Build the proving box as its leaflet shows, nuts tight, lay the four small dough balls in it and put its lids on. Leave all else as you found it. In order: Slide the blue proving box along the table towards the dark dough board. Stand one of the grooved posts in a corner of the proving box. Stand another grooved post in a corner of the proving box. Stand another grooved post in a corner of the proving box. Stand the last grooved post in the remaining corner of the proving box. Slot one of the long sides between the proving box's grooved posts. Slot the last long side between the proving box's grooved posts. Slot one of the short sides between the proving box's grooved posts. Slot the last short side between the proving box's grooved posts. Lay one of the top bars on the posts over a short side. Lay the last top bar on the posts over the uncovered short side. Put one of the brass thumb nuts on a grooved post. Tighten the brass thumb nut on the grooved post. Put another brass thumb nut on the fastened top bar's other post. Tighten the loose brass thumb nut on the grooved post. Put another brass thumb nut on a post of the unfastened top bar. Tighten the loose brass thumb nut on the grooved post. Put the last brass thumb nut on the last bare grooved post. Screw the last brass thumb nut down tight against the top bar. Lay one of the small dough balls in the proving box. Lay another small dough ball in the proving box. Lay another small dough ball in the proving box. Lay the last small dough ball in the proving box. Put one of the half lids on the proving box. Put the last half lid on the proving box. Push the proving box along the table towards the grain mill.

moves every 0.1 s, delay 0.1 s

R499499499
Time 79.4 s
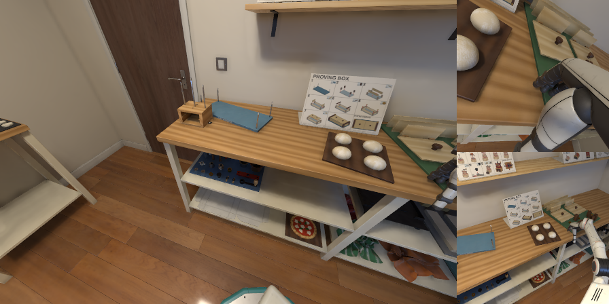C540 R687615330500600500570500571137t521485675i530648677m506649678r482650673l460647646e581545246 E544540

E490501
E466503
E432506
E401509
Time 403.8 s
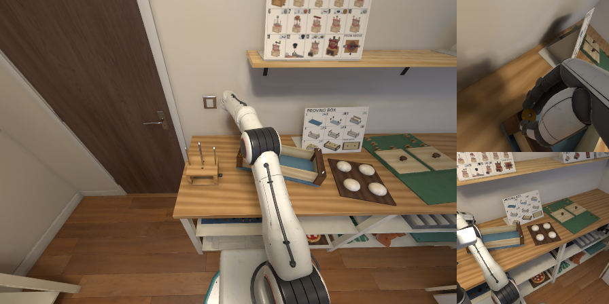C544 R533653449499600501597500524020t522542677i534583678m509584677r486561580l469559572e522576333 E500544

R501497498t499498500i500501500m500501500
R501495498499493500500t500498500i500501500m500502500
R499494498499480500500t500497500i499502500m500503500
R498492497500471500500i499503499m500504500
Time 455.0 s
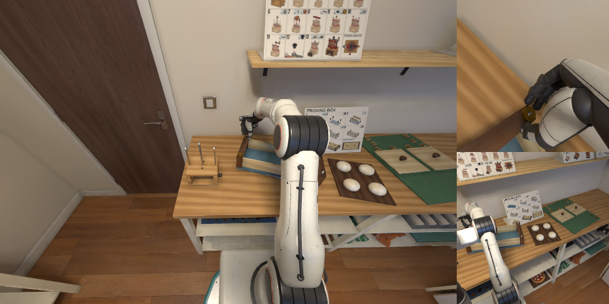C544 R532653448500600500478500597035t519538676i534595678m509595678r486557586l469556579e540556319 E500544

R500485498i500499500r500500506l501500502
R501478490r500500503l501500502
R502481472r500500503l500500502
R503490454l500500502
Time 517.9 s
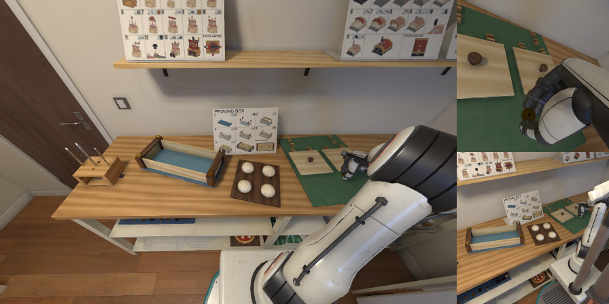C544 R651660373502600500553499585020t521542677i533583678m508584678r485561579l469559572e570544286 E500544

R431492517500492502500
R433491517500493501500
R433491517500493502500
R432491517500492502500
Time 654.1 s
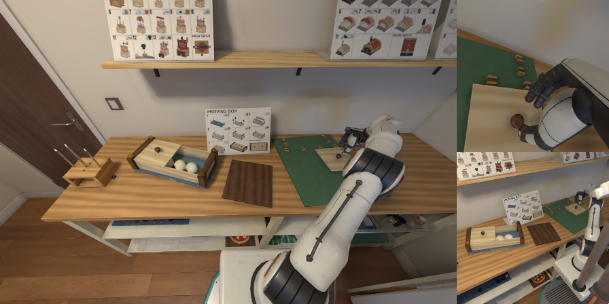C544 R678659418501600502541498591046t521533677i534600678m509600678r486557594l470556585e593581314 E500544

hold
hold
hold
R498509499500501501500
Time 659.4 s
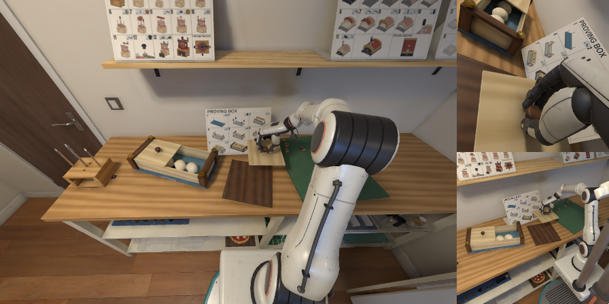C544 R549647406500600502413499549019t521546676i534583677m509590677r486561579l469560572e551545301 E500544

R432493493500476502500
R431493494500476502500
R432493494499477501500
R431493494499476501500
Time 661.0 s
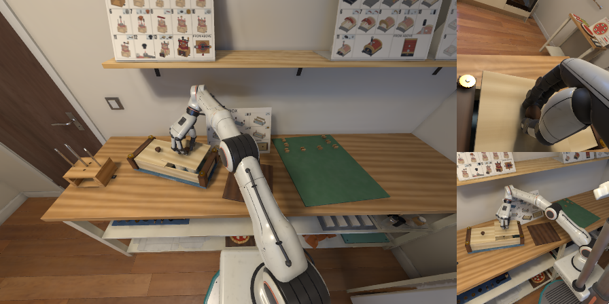C544 R445643402498600500426499433019t521546676i534583677m509590677r486561579l469560572e507583332 E500544

R502511500
hold
hold
R501499499
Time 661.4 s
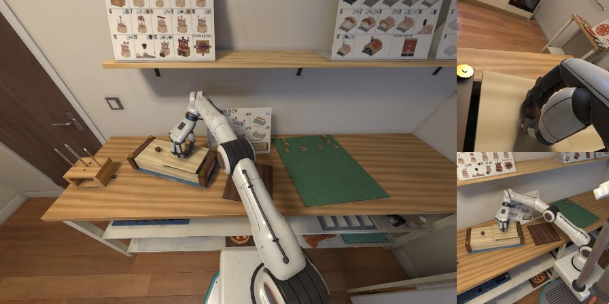C544 R444649403498600500427498432019t521546676i534583677m509590677r486561579l469560572e506586334 E500544

R501499499
hold
hold
R502498499
R504498498
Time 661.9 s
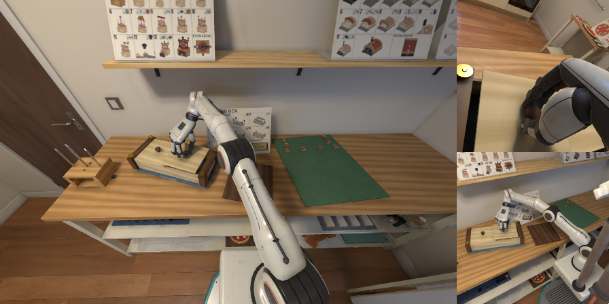C544 R443650403498600500427498432019t521546676i534583677m509590677r486561579l469560572e506586334 E500544

hold
hold
hold
R503503500501499498500
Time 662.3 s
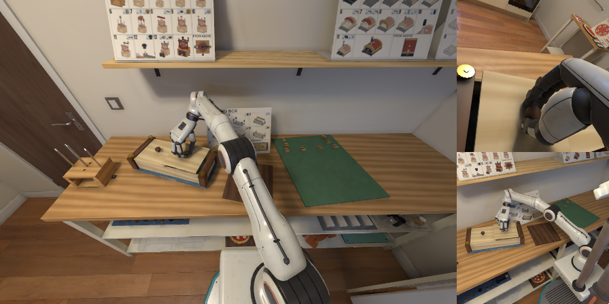C544 R444649403497600500427498432019t521546676i534583677m509590677r486561579l469560572e506585333 E500544

R505506500501499497500
R504507499500499498500
R503506499
R502505498
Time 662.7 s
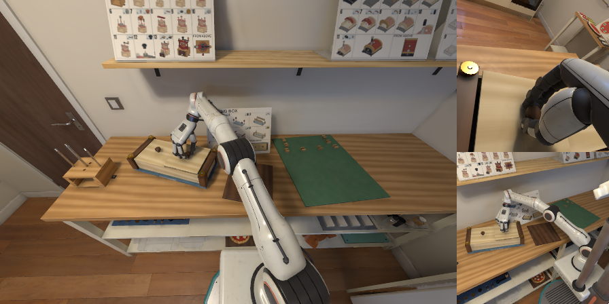C544 R445652403500600501427501431019t521546676i534583677m509590677r486561579l469560572e506586334 E500544

R502504498
R503502498
R504500498
R505499498
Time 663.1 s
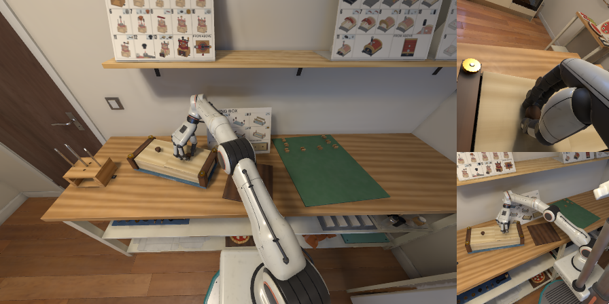C544 R446654403500600500428500431019t521546676i534582677m509590677r486561579l469560572e506585334 E500544

R505499498
R503500498500500499500
R502501498500500498500
R501501498500500497500
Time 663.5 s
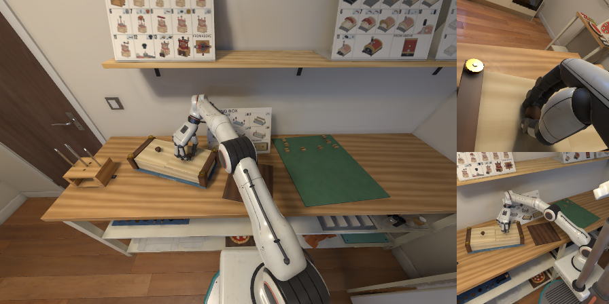C544 R447654402501600500427501431019t521546676i534582677m509590677r486561579l469560572e507584333 E500544

R501501498500500497500
hold
R502500499
hold
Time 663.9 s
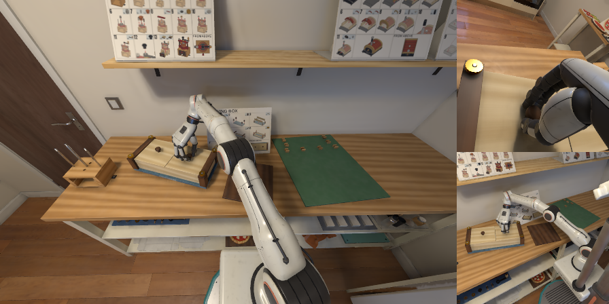C544 R447655402503600500427503431019t521546676i534582677m509590677r486561579l469560572e506586334 E500544

hold
Rt503523492i498490496m499488495
Rt501508498i499497499m500496499
Rt500499500i500501500m500501500
Rt500499500i500502500
Rt500498500i500502500m500502500
Rt500498500i500503500m500502500
Rt500494500i500508501m501506501r500499502l500499502
Rt500492500i500516501m501511501
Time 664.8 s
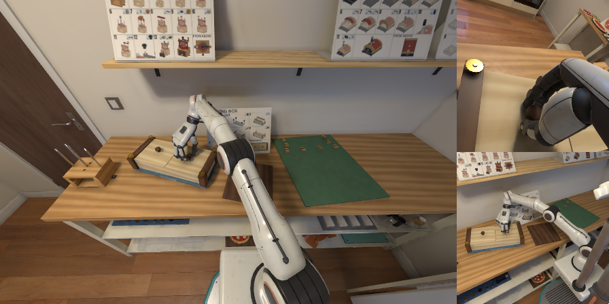C544 R447655403504600500427503431024t521543676i534585677m508592677r486561579l469560572e505586334 E500544

Ri500516500m501512501r500497508l501497507
R501501498i500514500m500510501r500498506l501499504
Rt501497500i499510500m500509501l501498507
R501499498t501496500i499508500m500510501r500500503l501499506
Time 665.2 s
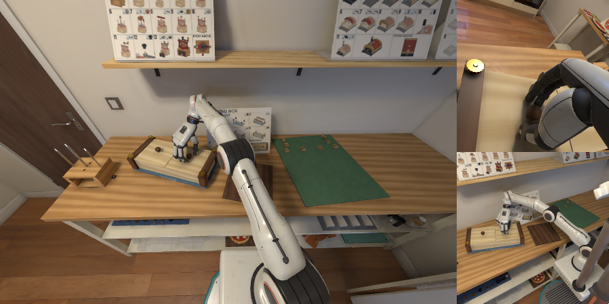C544 R447655403504600500427503431045t521535676i534601677m509602677r486558586l469557578e505586334 E500544

R501496499
R500485499i500498500m500506501r500500503
R501474498500501500500t500493500i501500500m500506500r500500503l501500501
R506473497499509500500t500488500i501506500m500507500r500500503
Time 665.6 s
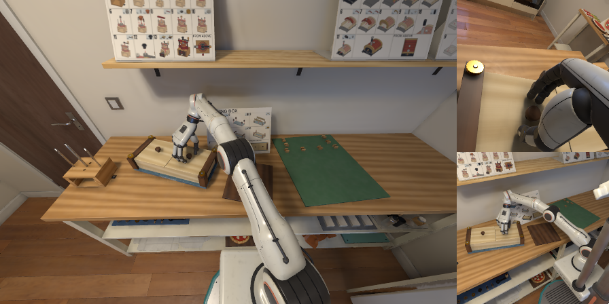C544 R447652403504600500427503431057t521532676i533608677m509611678r486558590l470556584e506586334 E500544

R512479496498518500500t500483500i501513500m500510500r500500503
R515487495498525500500t500482500i500516500m500513500r500499502
R516493494498529501500t500482500i500516500m500515500
R518498494499531501500t500483500i500516500m500516500
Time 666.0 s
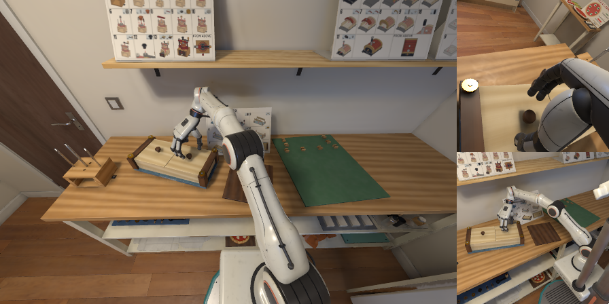C544 R451644401504600497414502450086t521514676i534620678m509623678r486557593l470556584e511573328 E500544

R520499494499534501500t500483500i500516500m500517500
R522499493498539501500t500484500i499512501m500515500
R524499492498542501500t500489499i499506501m500510500
R526499492499543501500m500503500
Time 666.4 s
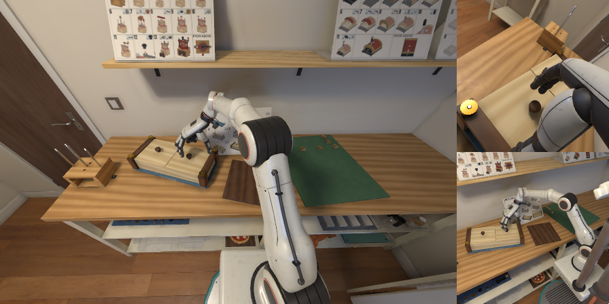C544 R458644399501600491400501499131t521491676i534641678m509645678r486557594l470556584e520554314 E500544

R526499492499543501500i500504499m500499500
R526499491499543501500
R523499492499540501500
R520499492500534501500
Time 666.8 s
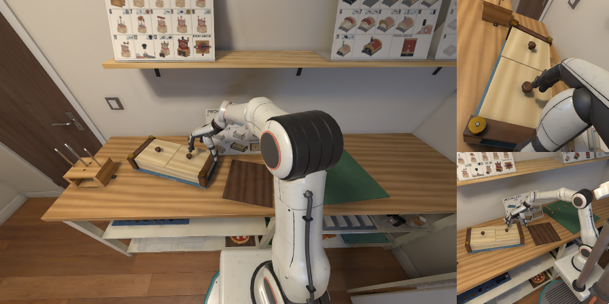C544 R468644396493599489420501559137t521486676i533646678m509647678r486557594l470556584e528541295 E500544

R518500493501531501500
R516500494501527501500
R514499494500523500500
R512500495500520500500
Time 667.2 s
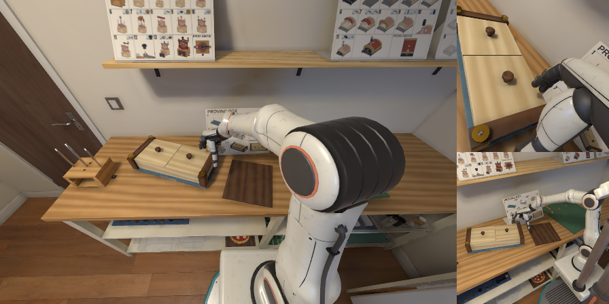C544 R476644394485599493457500590137t521486676i533647677m509647678r486557594l470556584e531536281 E500544

R511500496500519500500
R511500496500518500500
R510499496500517500500
R510500495500517500500
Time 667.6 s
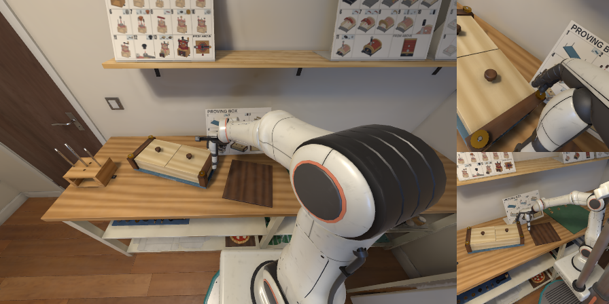C544 R480644392482598497485500599137t521486676i533647677m509647678r486557594l470556584e532535274 E500544

R510500496500517500500
R511500496500518500500
R512505496500520500500
R512513495500521501500
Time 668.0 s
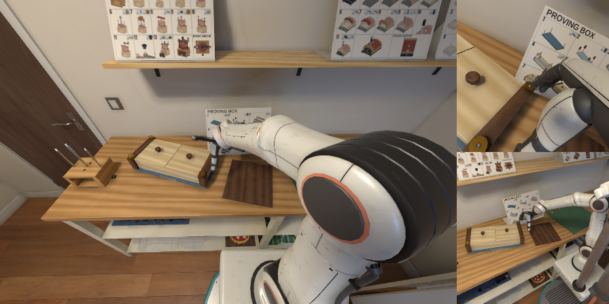C544 R484644391481598502511500599137t521486676i533647677m509647678r486557594l470556584e533534271 E500544

R511520496500521501500
R506530497500514500500
R500542500500506500500
R496542501
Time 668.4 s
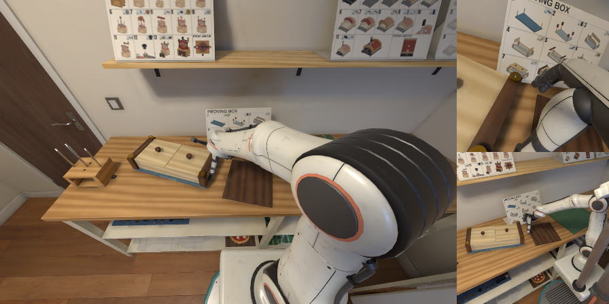C544 R488652390480598507537501593137t521486676i533647677m509647678r486557594l470556584e531535273 E500544

R495531501
R496516500
R499506499
hold
